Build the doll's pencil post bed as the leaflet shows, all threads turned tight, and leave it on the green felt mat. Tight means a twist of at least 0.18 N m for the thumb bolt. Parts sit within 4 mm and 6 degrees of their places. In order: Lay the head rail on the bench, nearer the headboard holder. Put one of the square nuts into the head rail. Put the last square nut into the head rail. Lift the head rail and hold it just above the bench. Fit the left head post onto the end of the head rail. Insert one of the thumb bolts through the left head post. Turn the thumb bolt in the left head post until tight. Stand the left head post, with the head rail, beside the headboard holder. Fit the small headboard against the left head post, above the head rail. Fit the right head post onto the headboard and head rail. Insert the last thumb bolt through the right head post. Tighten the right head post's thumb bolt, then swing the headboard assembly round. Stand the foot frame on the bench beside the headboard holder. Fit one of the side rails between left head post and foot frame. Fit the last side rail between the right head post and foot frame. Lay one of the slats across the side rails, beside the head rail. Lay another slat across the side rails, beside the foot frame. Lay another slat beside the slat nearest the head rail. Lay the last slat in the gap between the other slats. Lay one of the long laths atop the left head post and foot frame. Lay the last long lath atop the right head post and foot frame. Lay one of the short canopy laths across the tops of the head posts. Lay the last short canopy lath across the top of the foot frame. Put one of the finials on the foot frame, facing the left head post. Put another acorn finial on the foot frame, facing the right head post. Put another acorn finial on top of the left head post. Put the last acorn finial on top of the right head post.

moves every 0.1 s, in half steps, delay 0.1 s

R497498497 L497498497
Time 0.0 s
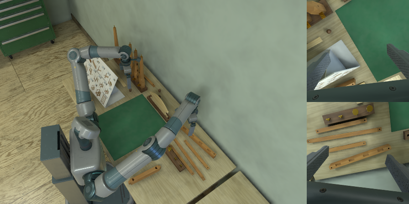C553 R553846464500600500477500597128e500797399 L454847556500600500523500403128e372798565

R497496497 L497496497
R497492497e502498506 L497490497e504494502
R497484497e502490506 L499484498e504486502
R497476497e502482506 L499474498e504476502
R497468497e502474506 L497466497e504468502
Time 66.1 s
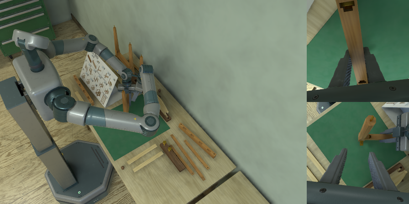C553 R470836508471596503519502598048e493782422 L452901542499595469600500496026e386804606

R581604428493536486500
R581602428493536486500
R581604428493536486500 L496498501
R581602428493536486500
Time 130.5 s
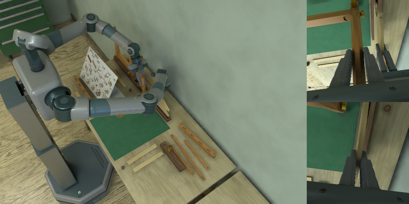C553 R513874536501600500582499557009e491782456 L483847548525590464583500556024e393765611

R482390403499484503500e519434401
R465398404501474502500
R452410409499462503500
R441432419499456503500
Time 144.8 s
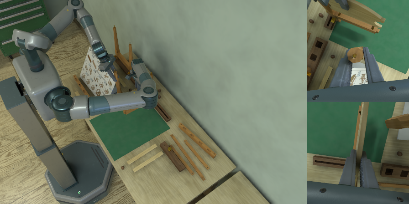C553 R473858541498600498443500582009e491772461 L435839550533593488456504410024e369748626

L485516381502552499500e580508449
L494520377500550500500e589510438
L500524377500550500500
L505526386500546500500
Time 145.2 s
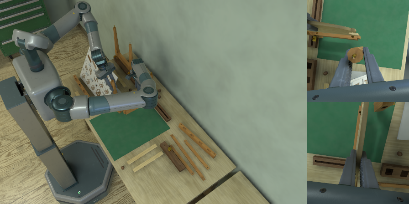C553 R473858541498600498443500582009e491772461 L433842531529594480432505426024e382749619

L515528413502538499500
L523528444502528499500
L526524476
L525518498
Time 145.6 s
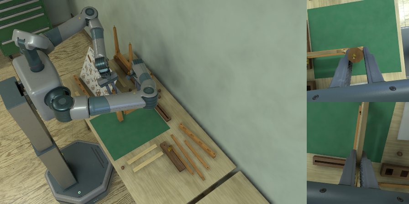C553 R473858541498600499443500582009e491772461 L436847517523594475419505442024e394752609

L515510507499502498500
hold
hold
hold
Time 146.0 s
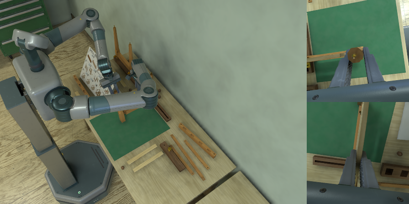C553 R473858541498600499443500582009e491772461 L439849518523594474417505444024e395754608

hold
L498498501501500502500
L498498501503500503500
hold
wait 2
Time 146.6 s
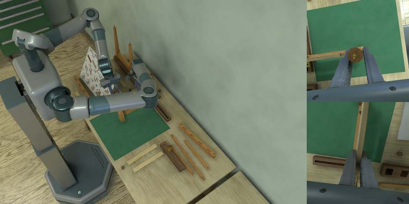C553 R473858541498600499443500582009e491772461 L439849518522594475417505444024e396753607

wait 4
L496498501
hold
hold
L497498499
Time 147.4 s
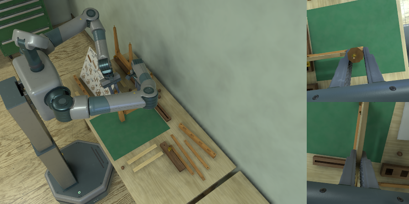C553 R473858541498600499443500582009e491772461 L439849518522594476417505444024e396753607

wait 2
L500498500
L503498503
L506498506
L509498508
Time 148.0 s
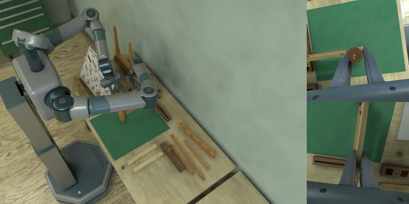C553 R473858541498600499443500582009e491772461 L439849518522594476417505444024e396753607

L509498508
L508496506
L506494506
L506492504498500501500
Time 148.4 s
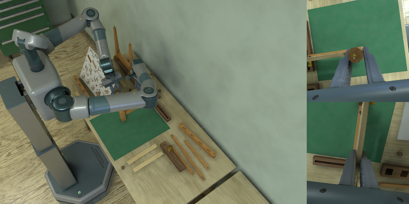C553 R473858541498600499443500582009e491772461 L441849519522594475417504444024e395753607

L508494504
L508494504497500503500
L508494506497500503500
L509494508496500506500
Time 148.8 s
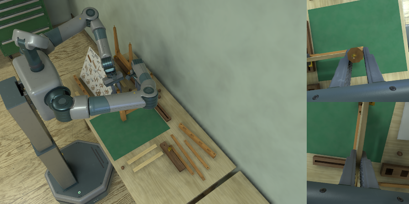C553 R473859541498600499443500582009e491772461 L443849520520594474417503444024e395752608

L509496508
L509496508497500503500
L509498508
L509498508
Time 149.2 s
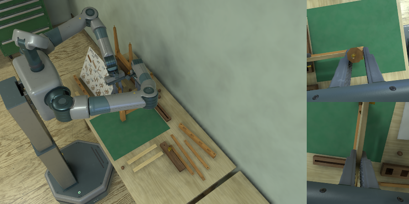C553 R473859541499600499443500582009e491772461 L444848521517594472417498444024e394753609

L508500506
hold
hold
L498498501500498500500
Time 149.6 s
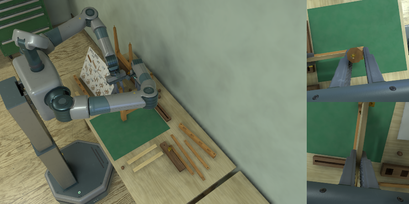C553 R473859541498600499443500582009e491772461 L446849522517594472417499444024e394753609

Le501496497
hold
hold
hold
R498496501500500500524
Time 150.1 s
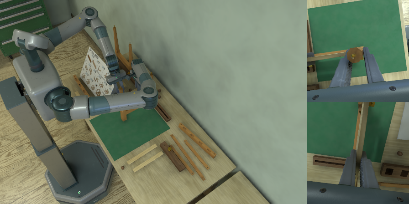C553 R473859541498600499443500582009e491772461 L446849523517594472418498443024e394752609

hold
hold
hold
L497498499
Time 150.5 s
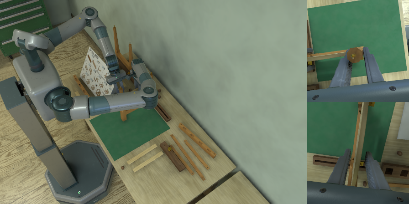C553 R473858541498600499443500582033e491772461 L446849523517594472418498443024e394752609

hold
L495500498501500497500
L494500496
L494500496
L494500496501500497500
L494500496501500497500
